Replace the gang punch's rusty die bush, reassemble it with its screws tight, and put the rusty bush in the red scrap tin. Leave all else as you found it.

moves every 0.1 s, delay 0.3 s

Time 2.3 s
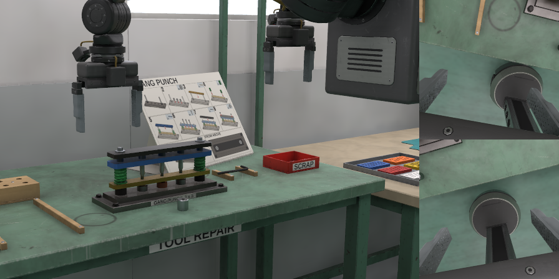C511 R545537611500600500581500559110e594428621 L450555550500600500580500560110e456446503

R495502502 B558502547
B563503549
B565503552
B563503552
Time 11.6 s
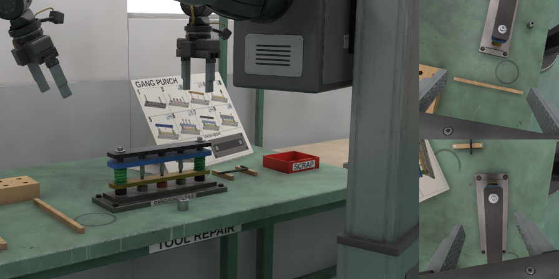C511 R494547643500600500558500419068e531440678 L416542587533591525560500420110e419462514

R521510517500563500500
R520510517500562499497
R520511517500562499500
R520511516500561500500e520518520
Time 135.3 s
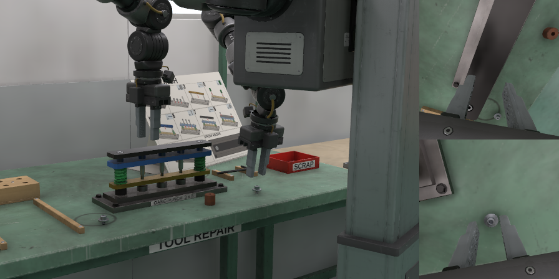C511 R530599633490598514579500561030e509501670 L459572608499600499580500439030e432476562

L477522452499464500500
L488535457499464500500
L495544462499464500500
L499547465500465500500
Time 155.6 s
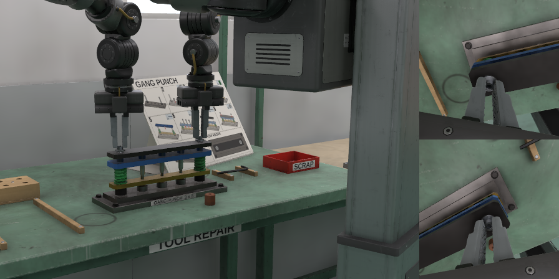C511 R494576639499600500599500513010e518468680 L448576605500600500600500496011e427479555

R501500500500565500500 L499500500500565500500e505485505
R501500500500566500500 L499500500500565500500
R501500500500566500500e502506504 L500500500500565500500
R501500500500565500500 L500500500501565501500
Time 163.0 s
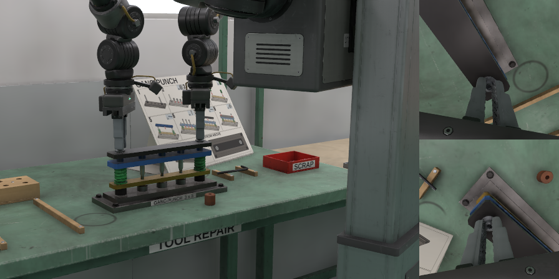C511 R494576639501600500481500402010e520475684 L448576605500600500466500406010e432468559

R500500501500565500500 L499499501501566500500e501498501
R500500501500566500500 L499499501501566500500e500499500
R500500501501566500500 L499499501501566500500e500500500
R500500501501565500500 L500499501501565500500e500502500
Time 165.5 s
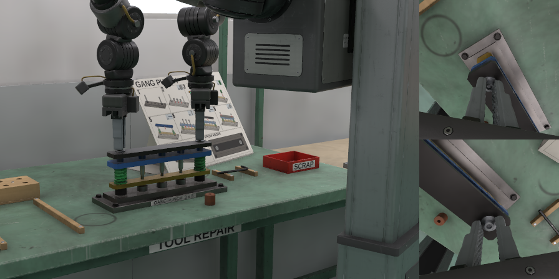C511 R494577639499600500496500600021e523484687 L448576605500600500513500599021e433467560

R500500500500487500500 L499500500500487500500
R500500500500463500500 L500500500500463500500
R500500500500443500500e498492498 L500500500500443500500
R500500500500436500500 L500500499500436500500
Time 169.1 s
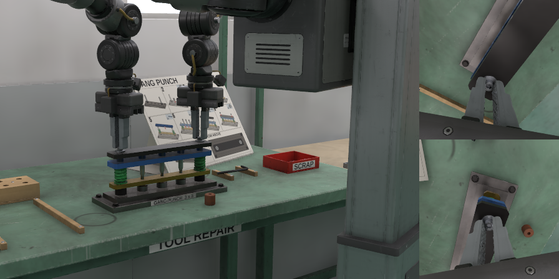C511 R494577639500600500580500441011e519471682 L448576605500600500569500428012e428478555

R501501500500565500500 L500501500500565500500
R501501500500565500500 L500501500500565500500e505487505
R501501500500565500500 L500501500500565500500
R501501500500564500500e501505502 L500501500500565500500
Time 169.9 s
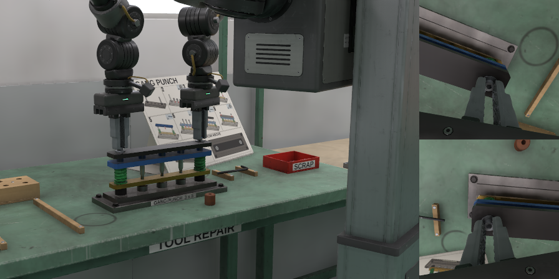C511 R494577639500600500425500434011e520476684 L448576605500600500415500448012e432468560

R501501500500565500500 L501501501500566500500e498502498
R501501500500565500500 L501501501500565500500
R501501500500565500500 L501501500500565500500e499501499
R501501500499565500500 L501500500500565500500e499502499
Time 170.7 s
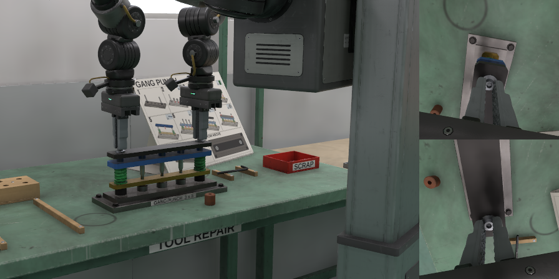C511 R494577639500600500450500587011e522483687 L448577605500600500464500593012e432468560

hold
hold
hold
hold
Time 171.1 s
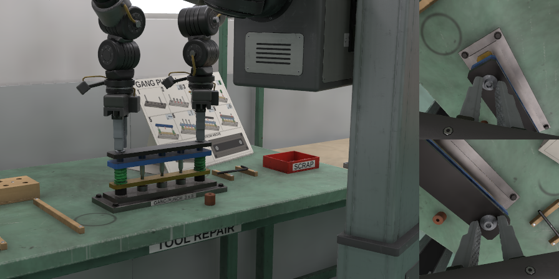C511 R494577640500600500495500600026e522484687 L448577605500600500513500599026e434465561

hold
hold
hold
hold
L499501500
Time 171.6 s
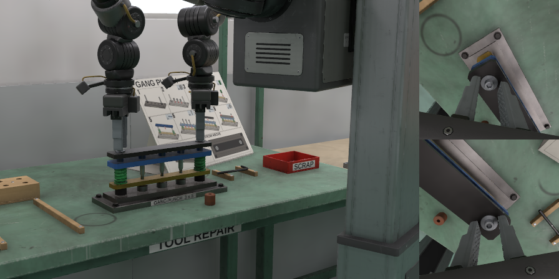C511 R494577639500600500495500600026e522484687 L448577605500600500513500599026e434465561

hold
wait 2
R500491500e499485498 L500491500
R501482501e501473499 L500481500500498500504
R505477505500496500500e506470502 L498475499500489500500
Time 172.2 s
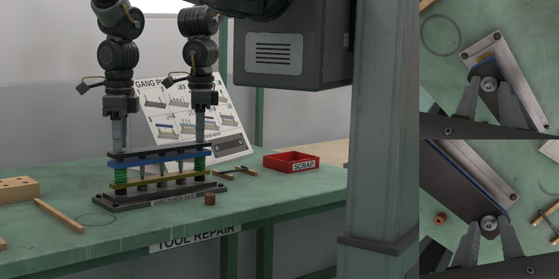C511 R494577639500600500495500600026e522484687 L448577605500600500512500599026e434465561

R512478510500491500500 L497477497500477500513
R524484524500481500500 L494483496500461500500
R534491535500473499500 L493489496500449500508
R539501542502470500500 L492493496499442500500
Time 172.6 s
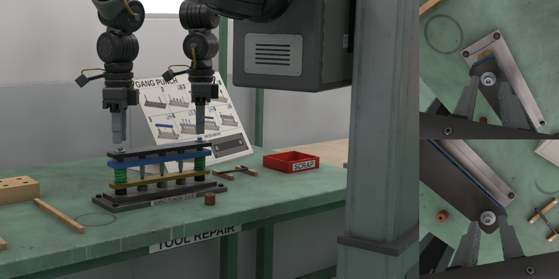C511 R495570640499600500492500600026e525474688 L447570605500600500504500600037e433460559

R539508542504471502503 L492493496500440500509e492505488
R536519537509478504500 L491493495500440500500e493504489
R531529532513485507504 L491493494500441500508e493503488
R526542527518493510500 L490493494500440500500
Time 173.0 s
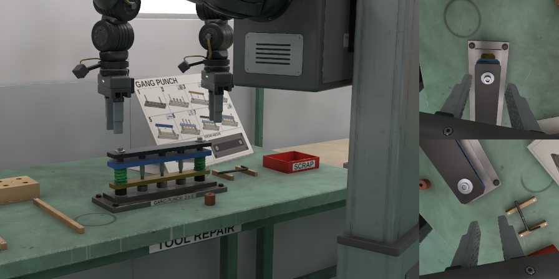C511 R508568654499600501458498591026e542473699 L444565604500600500439500579054e430461553

R521549525520499512500e490547498 L490494495500441500509
R517548522519502513500e482550489 L490494496500441500500
R515543519517502512500e475545484 L491494495500441500507
R512533513513502510500e473536482 L491493494500440500500
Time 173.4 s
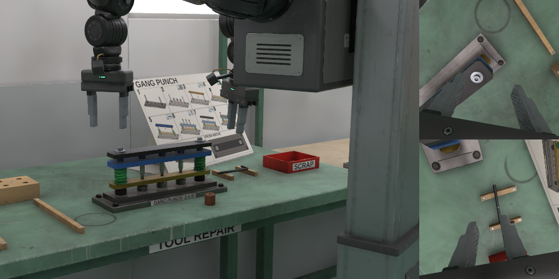C511 R520581667487597519444477580030e546486703 L441563601500600500400500510071e427463549

R508522508510501507500e471525481 L491492494500441500500
R503511504e480511486 L491493495500440500500
Re490504493 L491494495500441500500e496499492
L491493495500443499500e498495491
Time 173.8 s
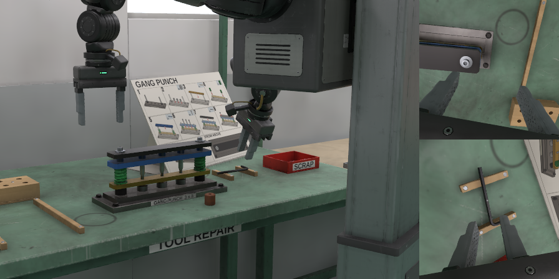C511 R525596674474589539451453574030e538501697 L437560600500600500425500434080e425465544

L490491495500447498500e497495488
L489490493501452496500e495499484
L486489492502458495517e492503477
L482486490504465491500e490504468
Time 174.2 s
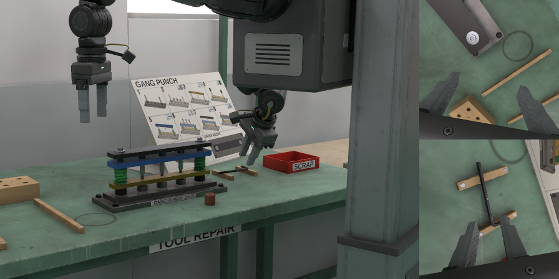C511 R526598675472587541452450572030e536501696 L433557598501600501494501400080e424465540

L478483488505471487526
R500500500 L473478486508480482500
L471475485511489481500
L475479487511496484500
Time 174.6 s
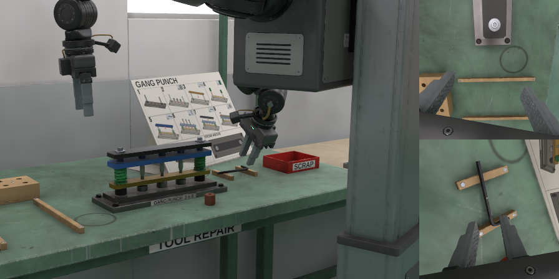C511 R526598675472587541452450572030e536501696 L427552594509599506547502412104e420466529

L483485490508500489500
L492492496505501494500
hold
L501500501500500499500
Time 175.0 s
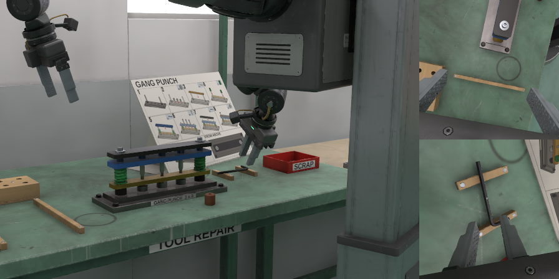C511 R526598674472587541452450572030e536501696 L417544589529593522560500420110e418468515

hold
hold
hold
R498506503500501500490
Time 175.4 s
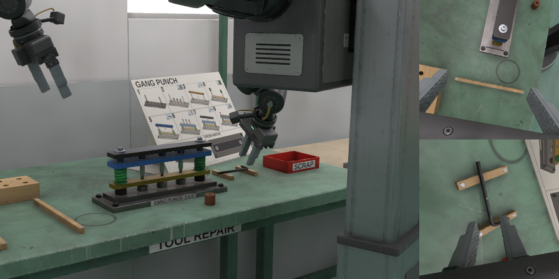C511 R526598675472587541452450572030e536501696 L416542588533591524559500419110e418468515

R496513506500502500488
R494518509501503500500
R494519509e520515508
R494517508500501501500e526514510
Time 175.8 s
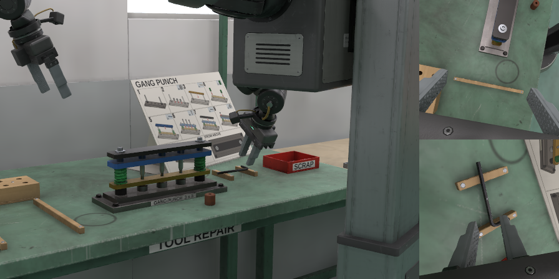C511 R525599675473587542452450573026e538503697 L416543588533591524559500419110e418468515

R496513506e527513510
R498507503e516507506 L500499500
R500503501e508504502
R500500500500500500500e502501501
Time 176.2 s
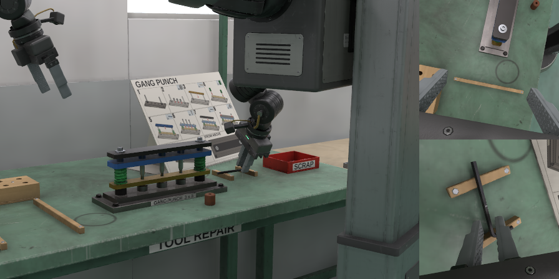C511 R523606679474586543455450573018e546508700 L416543588533591524559500419110e418468515

hold
hold
hold
R501500500500500500482
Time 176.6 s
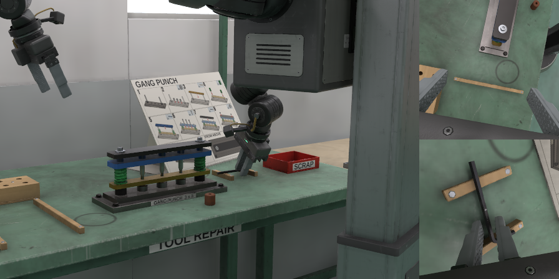C511 R522608679473586543455450573018e548509701 L416542588533591524559500419110e418468515

hold
R500500500
hold
R500495500
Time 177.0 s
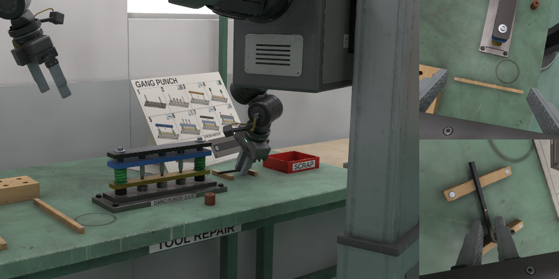C511 R522608679473586543455450574008e548509701 L416542588533591524559500419110e418468515

R500487500
R498479497497502500500
R496474494493505500500
R491470487486511500500
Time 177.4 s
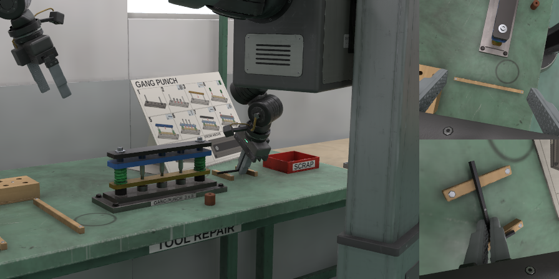C511 R522607679474586543455450573005e548508701 L416542588533591524559500419110e418468515

R486465478476517500500
R480460469468523500500
R476455464462526501500e535461515
R473452461460527501500
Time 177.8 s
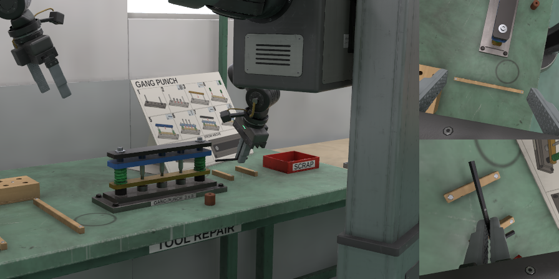C511 R520596676477591534463460584005e550497704 L416542588533591524559500419110e418468515

R471450461459527501500
R470454460459527501500
R467461461460527501500
R465474462464525501500
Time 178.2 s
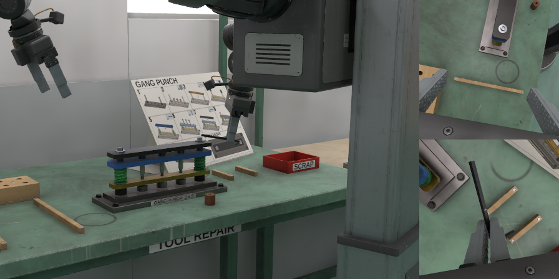C511 R511579662482598493496507600005e563484709 L416542588533591524559500419110e418468515

R465486465469522501500e504523501
R470496471475517501500e499523499 Le500499499
R477500479482512501500
R484500487489508501500
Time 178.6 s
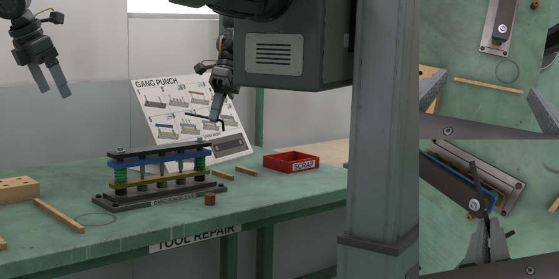C511 R499565647472584454528553580005e568489710 L416542588533591524559500419110e418468515

hold
R498501498
hold
hold
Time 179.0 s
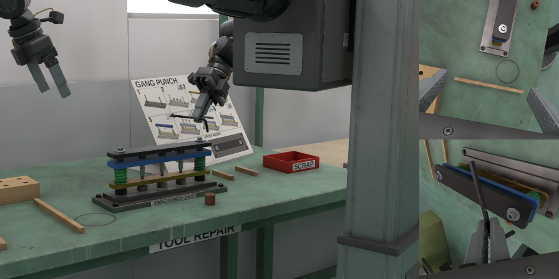C511 R490565639464573442539569561005e568495709 L416543588533591524559500419110e418468515

R496501502500501501500
R494503504
R492503505500502501500
R493503505500502501500
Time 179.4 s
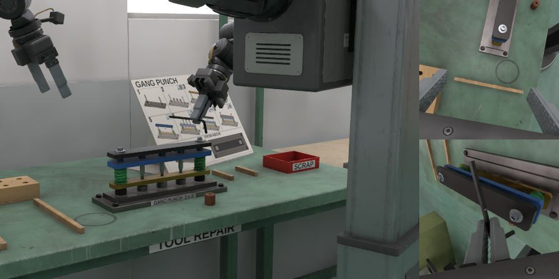C511 R490565639463572442539569561005e567495709 L416542588533591524559500419110e418468515

R494504503500502501500
R497505500
R497504498
R497502497
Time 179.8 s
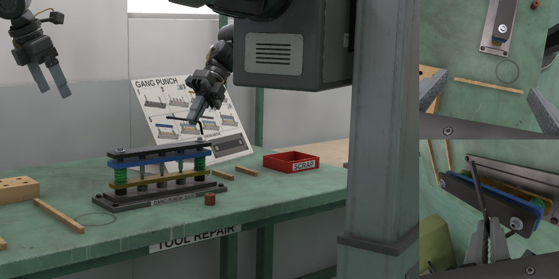C511 R487566641461572442539570560005e567497709 L416542588533591524559500419110e418468515

R497501497
R498501497499501501500
R499501500495503505500
R501500503491506508500
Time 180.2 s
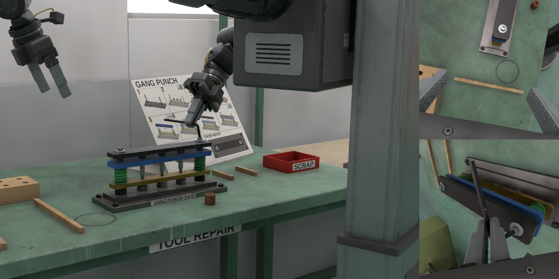C511 R486568640460572443540570560005e565498709 L416542588533591524559500419110e418468515

R504501506488508510500
R506501507488509510500
R506502506490507508500
R504503504493504506500
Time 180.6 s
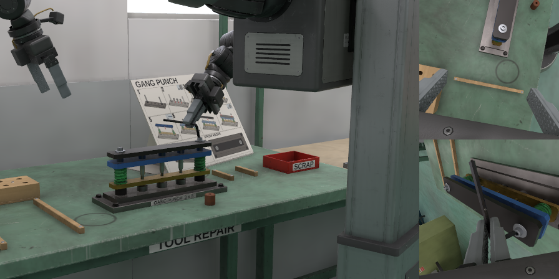C511 R486568640453564439538577552005e574503709 L415543588533591524559500419110e418468515

R501504501496495503500
R500504499499485500500
R499504497501479499500e470491500
R498504496501481500500e469490499
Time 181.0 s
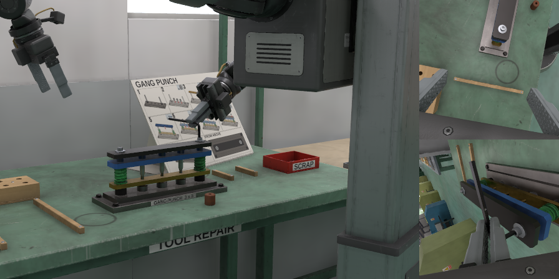C511 R488567642442549435532587538005e582508709 L416542588533591524559500419110e418468515

R499503499501495500500e491496500
R500502502501509500500
R501502503501511501500
hold
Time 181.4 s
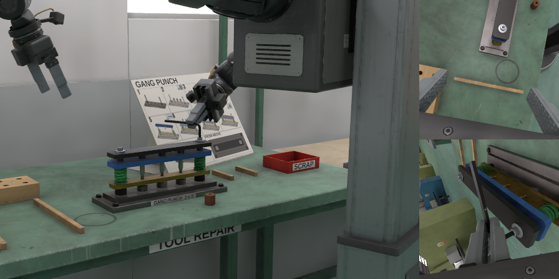C511 R487568641459549423523587543005e573505709 L416542588533591524559500419110e418468515

R500500500500501500500
R499500500
hold
hold
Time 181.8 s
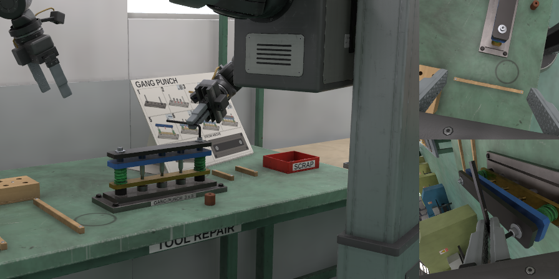C511 R488568642451549428527587541005e578507709 L416542588533591524559500419110e418468515

R500499500500500501516
hold
R499500500500500500500
hold
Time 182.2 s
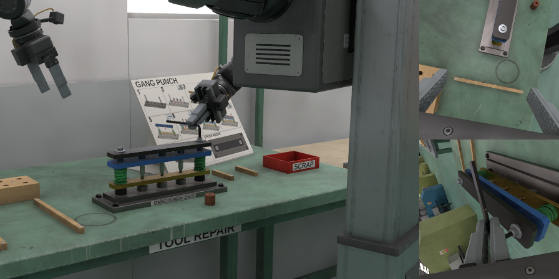C511 R487568642451550428527587541005e577507709 L416542588533591524559500419110e418468515

R495501502
R488503505500500499500
R477505508499500498500
R468507512498500497500
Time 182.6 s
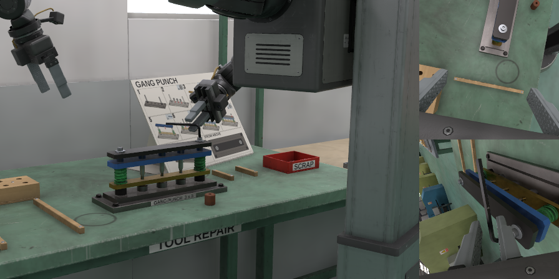C511 R487568642451549428527587541021e577507709 L416542588533591524559500419110e418468515

R466507513498500497500
R471506511499500497500
R481504507499500498500
hold
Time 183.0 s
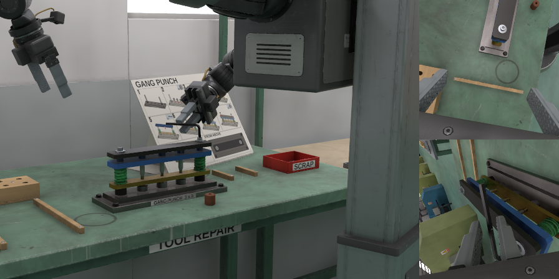C511 R478570646452549427530587540021e567509707 L416542588533591524559500419110e418468515

hold
hold
R500500500500500500479
hold
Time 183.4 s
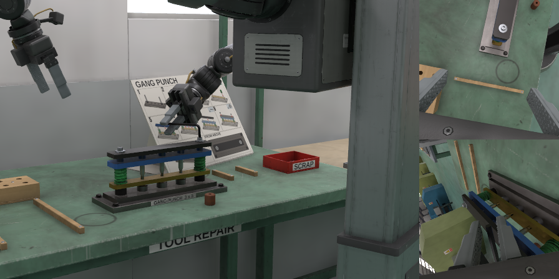C511 R471572648454550426532587538021e562509706 L416543588533591524559500419110e418468515

hold
hold
hold
hold
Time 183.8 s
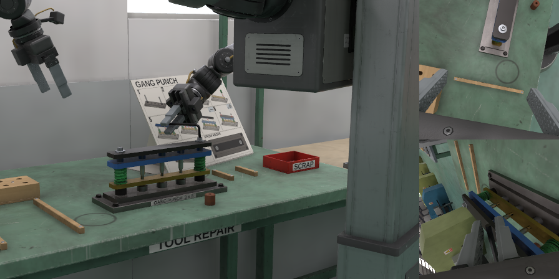C511 R471572648454550426532587538006e562509706 L416542588533591524559500419110e418468515

R501500502500502500500
R502500505500506500500
R504500509500511500500e520501504
R506499511500515501500e526502505
R507500513500517500500
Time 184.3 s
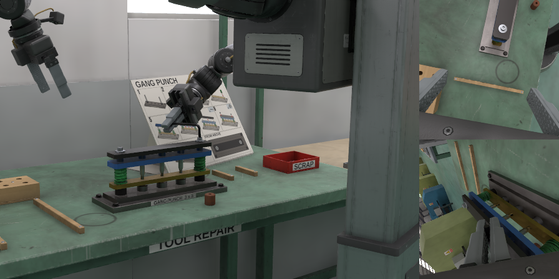C511 R471572649452550428533587538005e564510706 L416543588533591524559500419110e418468515

R509500514500518499500
R510500513499518499500
R511500513499519499500
R511500512499518499500
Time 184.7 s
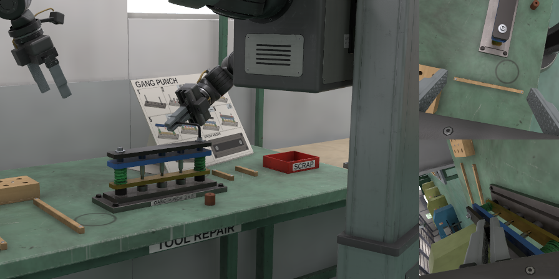C511 R473572653437549440539587531005e574511708 L416542588533591524559500419110e418468515

R511500511499516498500
R509500509498512498500
hold
hold
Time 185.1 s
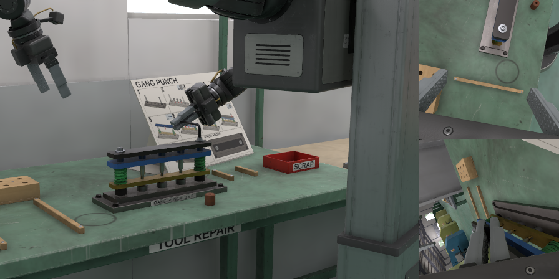C511 R477571657425549456544587522005e584513708 L416542588533591524559500419110e418468515

hold
R504501504498502499500
hold
hold
